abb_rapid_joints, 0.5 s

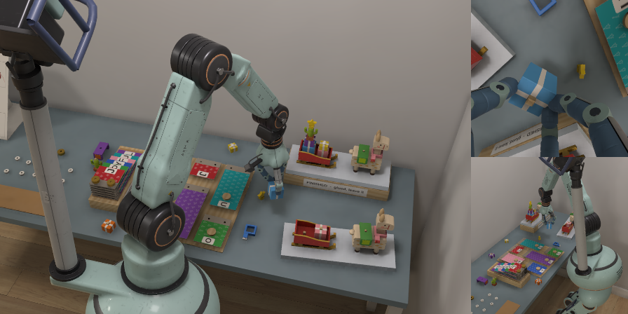R joints 29 20 120 1 30 -55, 354 -219 131, 2 -8 -100, 90 44 -2, 23, tips 0 -45 147, 5 4 146, -6 4 146. Torso joints 272. Base. Camera -800 -402 1354, 69 18 -70, 25 -97 -1
MoveAbsJ [28.6,20.3,119.6,1.0,29.9,-55.3], vmax, fine, tool0;
g_MoveTo 22.6;
Set_thumb [0.0,-45.0,146.7];
Set_index [5.0,3.7,146.0];
Set_middle [-5.6,3.6,145.6];
Set_torso [271.7];
Set_base [0.0,0.0,0.0];

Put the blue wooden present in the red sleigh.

MoveAbsJ [44.5,20.8,119.8,1.3,30.4,-54.1], vmax, fine, tool0;
g_MoveTo 21.9;
Set_thumb [0.0,-26.8,142.9];
Set_index [-14.0,-7.3,132.2];
Set_middle [12.5,-6.6,132.6];
Set_base [0.0,0.1,0.0];
